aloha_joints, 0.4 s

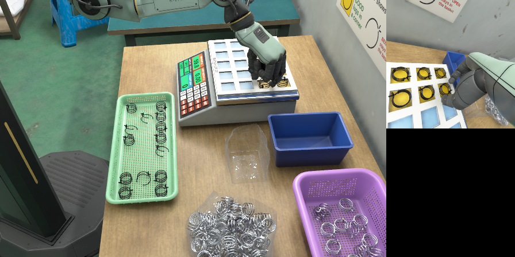R joints 72 44 57 -19 -68 32, 273 -743 145, 0 0 -100, -21 -98 0, 20, tips 19 28 149, 20 84 150, 9 50 85, -13 48 78. Torso joints 654. Base. Camera -580 -956 822, 62 33 -71, 43 -90 -4
[1.259, 0.761, 0.991, -0.328, -1.194, 0.558, 0.17, 0.019, 0.028, 0.149, 0.020, 0.084, 0.150, 0.009, 0.050, 0.085, -0.013, 0.048, 0.078, 0.654, 0.000, 0.000, 0.000]

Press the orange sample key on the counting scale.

[1.269, 0.672, 1.216, -0.279, -1.302, 0.453, 0.17, 0.019, 0.028, 0.149, 0.020, 0.083, 0.150, 0.008, 0.051, 0.087, -0.013, 0.049, 0.080, 0.654, 0.000, 0.000, 0.000]
